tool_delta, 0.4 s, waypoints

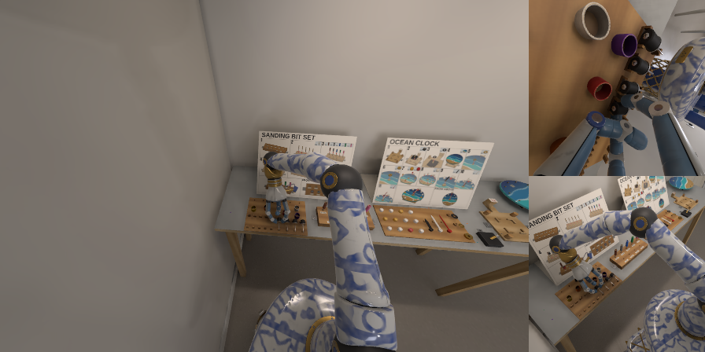R 63 670 386, 13 80 -59, -20 -56 -80, 25, tips 0 29 102, 15 7 146, -15 7 147. Base. Camera 1541, 0 72 69, 100 0 0

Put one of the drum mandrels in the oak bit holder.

R502505493500500500485t500500499i487497494m511498495 B500500500
